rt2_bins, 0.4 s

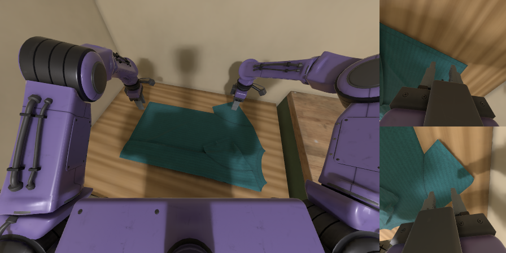R 590 -249 82, 0 0 -100, 94 -35 0, 40. L 593 266 79, -1 0 -100, 100 5 -1, 36. Base. Head 0 58. Camera 118 0 607, 53 0 -85, 0 -100 0

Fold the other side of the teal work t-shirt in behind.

0 162 116 118 128 129 114 119 157 117 114 128 126 153 158 128 128 128 128 128
